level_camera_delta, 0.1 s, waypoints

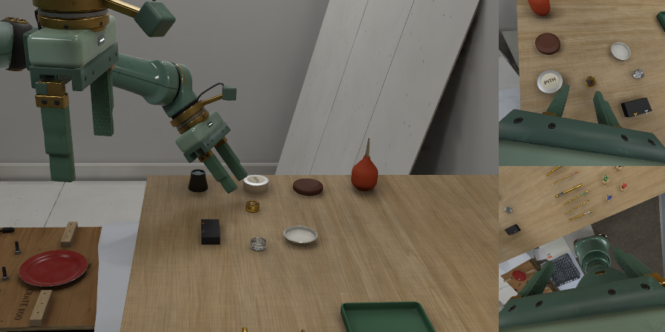R -158 233 575, 0 100 0, -9 0 -100, 110. L -11 467 1006, 60 78 -20, -31 0 -95, 46. Camera 512, 1 40 92, 100 -3 0

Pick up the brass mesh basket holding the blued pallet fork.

R501499499500500500500 L509491487501500498500
